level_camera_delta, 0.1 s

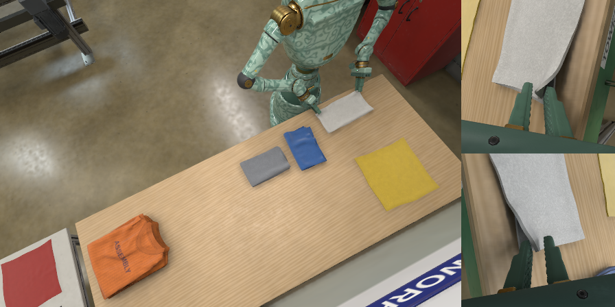R 374 1350 758, 63 65 -42, 33 -71 -62, 16. L 622 1350 891, -3 65 -76, -32 71 63, 16. Base. Camera 2189, -9 93 36, 100 9 0

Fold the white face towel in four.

R486494508501500500504 L502493517501500501504
